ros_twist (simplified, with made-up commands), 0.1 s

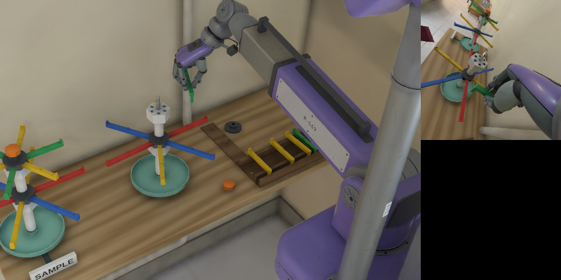R 686 63 285, 0 -1 -100, 39 92 0, 7, tips 15 37 122, 23 58 122, 6 59 122, -8 28 65, -17 31 57. Base. Camera -457 808 1297, 61 -44 -66, -56 -83 3

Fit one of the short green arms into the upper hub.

twist: {linear: {x: 0.078, y: 0.224, z: 0.082}, angular: {x: 0.01, y: 0.03, z: -0.18}}
gripper: {position: 0.000}
thumb: {thumb_x: 0.000, thumb_y: 0.000, thumb_z: 0.000}
index: {index_x: 0.000, index_y: 0.000, index_z: 0.000}
middle: {middle_x: 0.000, middle_y: 0.000, middle_z: 0.000}
ring: {ring_x: 0.000, ring_y: 0.000, ring_z: 0.000}
little: {little_x: 0.000, little_y: 0.000, little_z: 0.000}
cmd_vel: {linear: {x: 0.000, y: 0.000}, angular: {z: 0.00}}
